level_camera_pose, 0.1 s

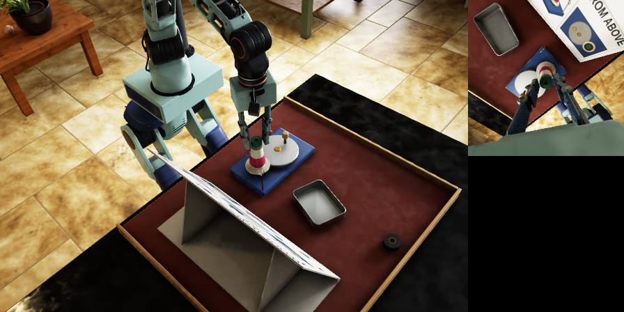R -3 776 776, 0 100 0, -96 0 -27, 37. Base. Camera 1853, -6 73 68, 100 8 0
R499694444500600500404500473037 B500500500

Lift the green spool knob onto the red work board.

R499694444500600500400500495037
